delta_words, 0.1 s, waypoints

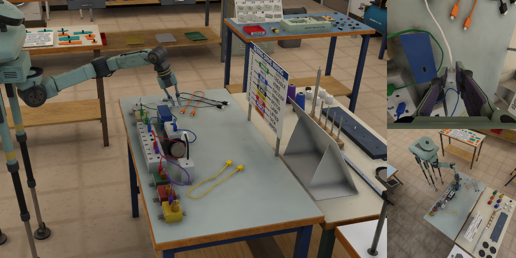R -73 924 1934, 33 94 0, 93 -33 15, 18. Base. Camera 1060, 1 49 87, 100 -1 0

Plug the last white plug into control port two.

R right 5 up 11 near 17 tipaway 4 cw 7 tipright 5 close 9 B500500500
